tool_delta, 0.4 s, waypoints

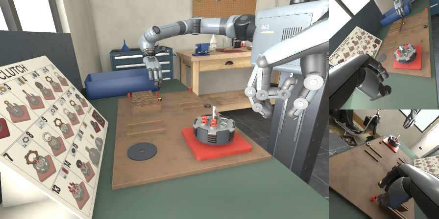R -50 230 901, 0 100 0, 27 0 -96, 16, tips 16 31 124, 25 63 125, 6 63 124, -13 40 66. L 182 124 282, 0 100 0, 82 -1 -57, 19, tips 17 -29 124, 25 -65 125, 6 -64 125, -13 -40 67. Base. Camera 310, -2 38 92, 100 6 0

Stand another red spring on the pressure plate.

R499493502500501499501t500501500i500499500m500500500r500500499 L500500500500500500501t500501500i500500500m500500500r500500500 B500500500
